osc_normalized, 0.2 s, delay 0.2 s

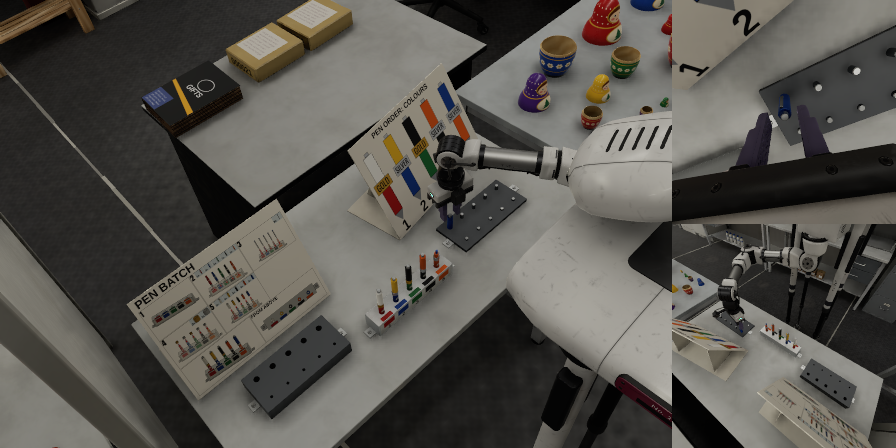R 668 -179 74, -1 0 -100, -23 -97 0, 30. Base. Camera -41 640 1362, 54 -35 -77, -66 -74 -13

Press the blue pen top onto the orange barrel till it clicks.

[-0.001, -0.003, -0.044, 0.000, 0.000, 0.000, 0.45, 0.000, 0.000, 0.000]
